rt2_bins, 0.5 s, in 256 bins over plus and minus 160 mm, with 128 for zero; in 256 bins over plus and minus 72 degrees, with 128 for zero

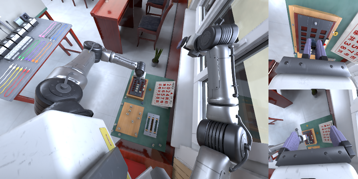R 633 206 517, 35 45 -82, 57 -80 -19, 94. L 440 353 147, 0 -1 -100, 67 -74 1, 16. Base. Head 57 68. Camera 191 48 874, 20 31 -93, 84 -54 0

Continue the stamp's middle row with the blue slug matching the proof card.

0 128 128 128 128 128 128 0 128 128 102 128 128 128 236 128 128 128 128 128
